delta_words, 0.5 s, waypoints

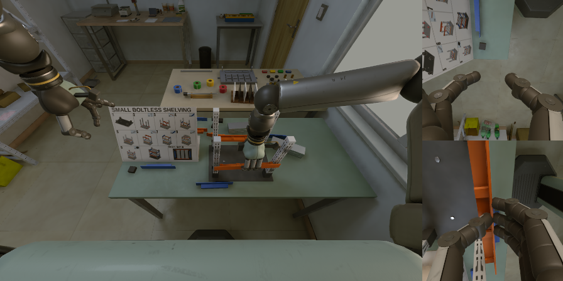R 156 538 292, 1 99 -13, 7 -13 -99, 0, tips 0 -8 144, 23 7 146, 0 6 146, -23 5 146. L -369 323 302, 0 100 -1, -4 -1 -100, 34, tips 0 27 145, 23 -102 129, 0 -25 146, -23 -101 131. Base. Head 0 52. Camera 1443, 0 79 62, 100 0 0

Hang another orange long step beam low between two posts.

R left 1 down 7 away 13 cw 3 open 1t500532478i500483491m500481490r500481490 L right 0 tipaway 0 open 1t500499500i500501500m500500500r500498498 B501500500
